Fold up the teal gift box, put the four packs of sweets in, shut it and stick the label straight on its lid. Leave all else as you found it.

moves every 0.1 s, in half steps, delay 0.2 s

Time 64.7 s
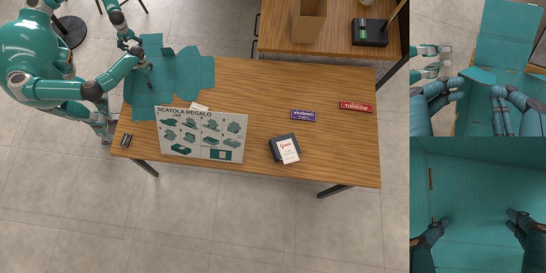C571 R391837451501600502482498598102t500440645i512559646m488560646e351763390 L369816489500600500599500514040t500529630i512472630m488472630e332748553

L531492575500432500500e477490532
L530502572499432502500e477496530
L527512567499434504500
L529522563497434503500
L528532560497434503500
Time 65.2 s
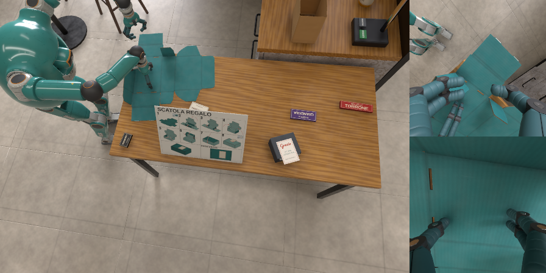C571 R391837451501600502482498598102t500440645i512559646m488560646e351763390 L376812509500600499574501567040t500529629i512472630m488472630e325745563

L527534558497434503500
L526534555497436501500
L522528547497444501500
L516522536497458501500
L510514519497476501500
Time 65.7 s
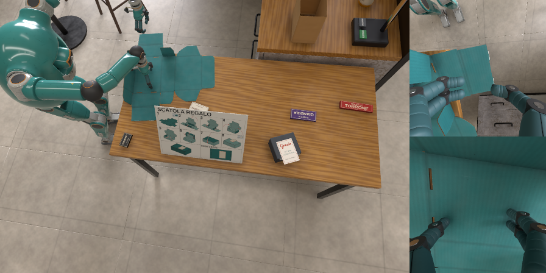C571 R391837451501600502482498598102t500440645i512559646m488560646e351763390 L382819525499600496520504598040t500529629i512472630m488472630e322749568

L506506507500492500500
L504502500
hold
hold
hold
